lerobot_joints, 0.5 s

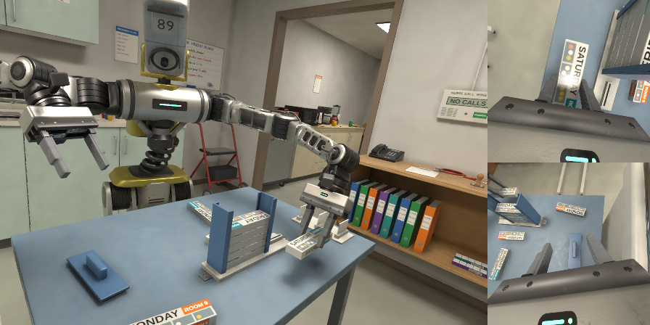R joints 120 89 -109 130 -94 55 16, 431 -279 1067, 62 33 -72, 47 -88 0, 66. L joints 85 23 -94 40 -66 72 -67, 628 169 923, 8 -41 -91, -98 -19 0, 41. Torso joints 417. Base. Camera 989 -334 1232, -77 59 -24, 57 81 13
{"right_j1.pos": 119.5, "right_j2.pos": 89.0, "right_j3.pos": -109.3, "right_j4.pos": 129.7, "right_j5.pos": -94.3, "right_j6.pos": 54.7, "right_j7.pos": 15.8, "right_grip.pos": 60, "left_j1.pos": 85.3, "left_j2.pos": 22.8, "left_j3.pos": -93.8, "left_j4.pos": 39.6, "left_j5.pos": -65.6, "left_j6.pos": 72.1, "left_j7.pos": -66.9, "left_grip.pos": 37, "t1.pos": 417.3, "forward.pos": 0.0, "left.pos": 0.0, "turn_left.pos": 0.0}

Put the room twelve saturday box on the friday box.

{"right_j1.pos": 119.7, "right_j2.pos": 89.0, "right_j3.pos": -109.2, "right_j4.pos": 129.6, "right_j5.pos": -94.1, "right_j6.pos": 54.9, "right_j7.pos": 15.8, "right_grip.pos": 60, "left_j1.pos": 97.4, "left_j2.pos": 28.1, "left_j3.pos": -97.2, "left_j4.pos": 53.8, "left_j5.pos": -65.4, "left_j6.pos": 72.5, "left_j7.pos": -44.1, "left_grip.pos": 31, "t1.pos": 415.9, "forward.pos": 0.0, "left.pos": 0.0, "turn_left.pos": 0.0}
